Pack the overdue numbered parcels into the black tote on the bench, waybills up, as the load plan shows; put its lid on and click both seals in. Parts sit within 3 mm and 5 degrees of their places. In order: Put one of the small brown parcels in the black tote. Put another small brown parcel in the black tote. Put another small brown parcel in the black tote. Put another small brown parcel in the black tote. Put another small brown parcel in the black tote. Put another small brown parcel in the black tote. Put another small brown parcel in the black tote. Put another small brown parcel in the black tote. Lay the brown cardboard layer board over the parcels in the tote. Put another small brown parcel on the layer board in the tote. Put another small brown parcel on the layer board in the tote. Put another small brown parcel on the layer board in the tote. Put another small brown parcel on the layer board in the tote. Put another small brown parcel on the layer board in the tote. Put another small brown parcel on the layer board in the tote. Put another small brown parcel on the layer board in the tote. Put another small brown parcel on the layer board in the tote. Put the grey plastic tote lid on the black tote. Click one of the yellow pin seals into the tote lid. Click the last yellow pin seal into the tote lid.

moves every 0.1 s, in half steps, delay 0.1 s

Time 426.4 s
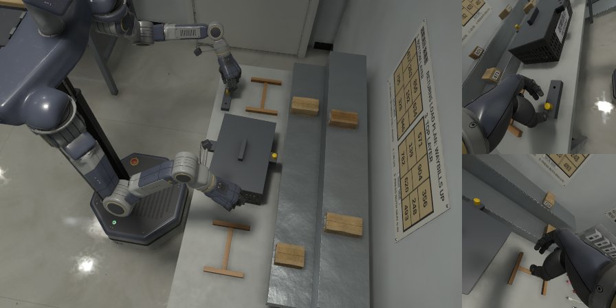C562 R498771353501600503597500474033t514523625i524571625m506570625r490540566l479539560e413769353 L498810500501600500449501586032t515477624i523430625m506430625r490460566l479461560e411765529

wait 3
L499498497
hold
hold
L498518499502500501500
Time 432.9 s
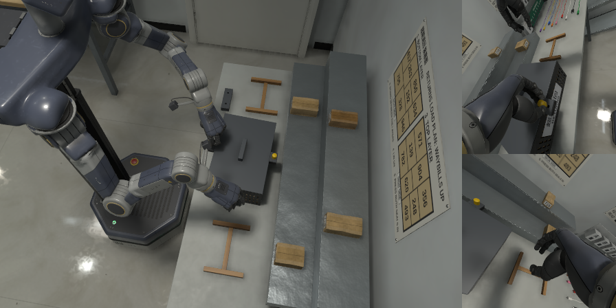C562 R498771353501600503597500474033t514523625i524571625m506570625r490540566l479539560e413770353 L482788418500600500450500587009t515465624i523442625m506441625r490457556l478458551e443763510

L497508501
L497510501
L497510501
L499510502
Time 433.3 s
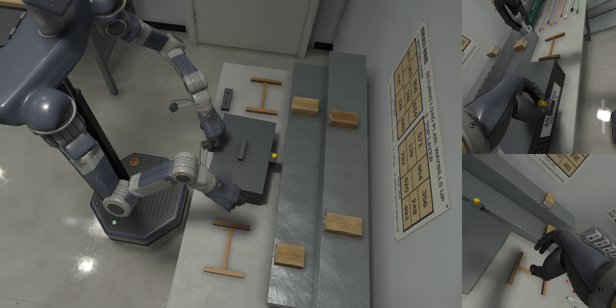C562 R498771353501600503597500474033t514523625i524571625m506570625r490540566l479539560e413770353 L482791418500600500450500587009t515465624i523442625m506441625r490457556l478458551e442764509

L499510502
L497510501t500482494
L497510501
L497510501
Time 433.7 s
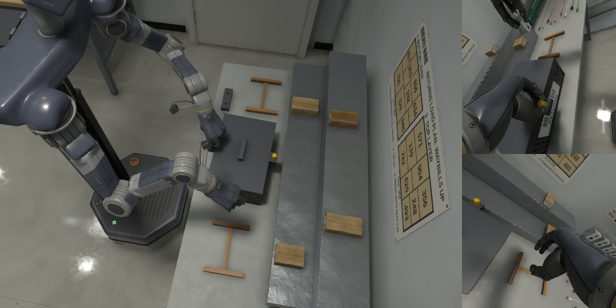C562 R498771353501600503597500474033t514523625i524571625m506570625r490540566l479539560e413770353 L482793418500600500450500587009t515466624i523442625m506441625r490457556l478458551e440765509

L497510501
L497514501t501479492i499509496
L497518501t502476491i498510496m499513494
L499520502t503473489i498511495m499514493
